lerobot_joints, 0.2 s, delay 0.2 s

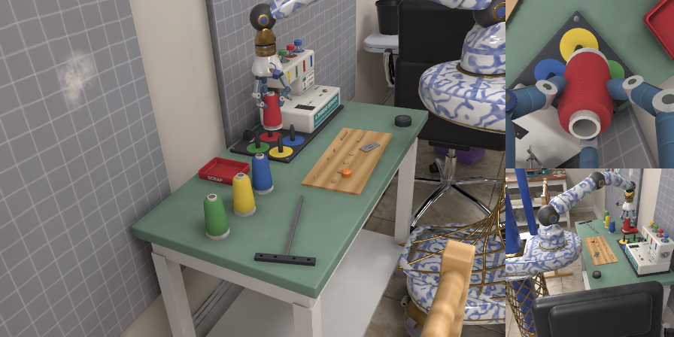R joints -26 62 8 51 -8 67 16, 605 309 924, 0 0 -100, 96 29 0, 39, tips 0 -31 146, 22 12 145, -23 12 146. Torso joints 585. Base. Camera -97 1457 1470, 49 -71 -50, -85 -52 -10
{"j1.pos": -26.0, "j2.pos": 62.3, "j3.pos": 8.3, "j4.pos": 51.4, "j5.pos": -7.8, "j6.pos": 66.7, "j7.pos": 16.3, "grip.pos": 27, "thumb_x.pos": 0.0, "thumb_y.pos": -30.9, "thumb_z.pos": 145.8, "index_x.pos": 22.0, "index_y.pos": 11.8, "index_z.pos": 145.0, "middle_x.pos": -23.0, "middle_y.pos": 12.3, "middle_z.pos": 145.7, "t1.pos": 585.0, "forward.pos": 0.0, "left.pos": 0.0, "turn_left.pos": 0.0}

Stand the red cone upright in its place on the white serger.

{"j1.pos": -19.5, "j2.pos": 65.9, "j3.pos": 10.4, "j4.pos": 44.9, "j5.pos": -10.1, "j6.pos": 69.4, "j7.pos": -2.0, "grip.pos": 17, "thumb_x.pos": 0.0, "thumb_y.pos": -10.9, "thumb_z.pos": 137.9, "index_x.pos": -1.0, "index_y.pos": -2.2, "index_z.pos": 133.0, "middle_x.pos": 0.0, "middle_y.pos": -4.7, "middle_z.pos": 131.7, "t1.pos": 585.0, "forward.pos": 0.0, "left.pos": 0.1, "turn_left.pos": 0.0}
